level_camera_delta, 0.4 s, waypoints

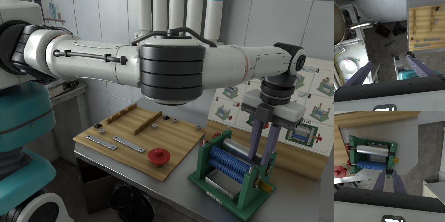R 250 393 491, 0 100 0, 67 0 -74, 24. L -523 172 958, 0 100 0, 87 0 -49, 128. Base. Camera 578, 1 47 88, 100 -2 0

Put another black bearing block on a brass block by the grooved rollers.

R500514500500500500476 L499500500 B500500500
